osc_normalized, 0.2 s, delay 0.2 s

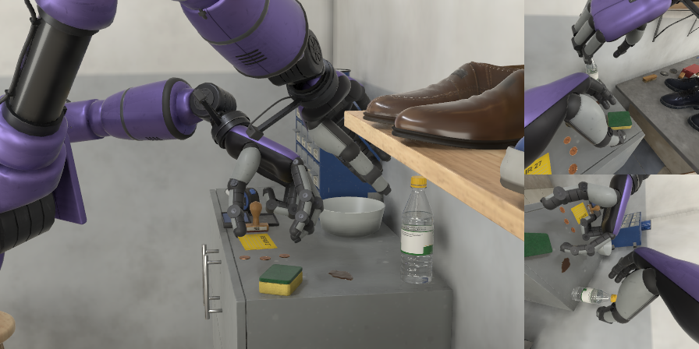R 709 -650 1031, 45 -47 -76, 74 68 2, 100, tips 26 19 218, 37 145 219, 7 145 219, -22 146 213, -48 150 191. L 621 -462 918, -51 -29 -81, -51 86 1, 88, tips 26 -25 218, 41 -138 219, 11 -138 219, -17 -71 116, -37 -69 104. Camera -622 -1435 1350, 77 61 -20, 62 -78 -1

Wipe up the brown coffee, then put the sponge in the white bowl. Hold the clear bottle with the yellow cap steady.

[0.025, 0.000, -0.012, -0.008, -0.015, 0.012, -0.19, 0.000, 0.000, 0.000, 0.000, 0.000, 0.000, 0.000, 0.000, 0.000, 0.000, 0.000, 0.000, 0.000, 0.000, 0.000, 0.001, -0.026, -0.012, -0.017, 0.003, -0.027, -0.04, 0.000, 0.000, 0.000, 0.000, 0.000, 0.000, 0.000, 0.000, 0.000, 0.000, 0.000, 0.000, 0.000, 0.000, 0.000]
